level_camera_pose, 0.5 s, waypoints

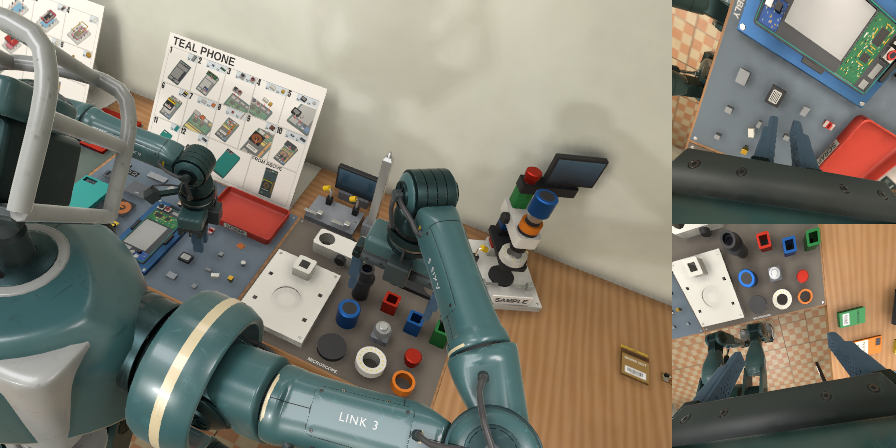R 170 622 475, 0 100 0, 92 0 -40, 110. L -170 845 742, 0 100 0, 12 0 99, 18. Base. Camera 1675, 10 71 70, 99 -14 0
R542656369500600500592500460110 L458711436500600500512500599018 B500500500

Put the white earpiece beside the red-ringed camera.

R543656369 L467713423500600500499500600018
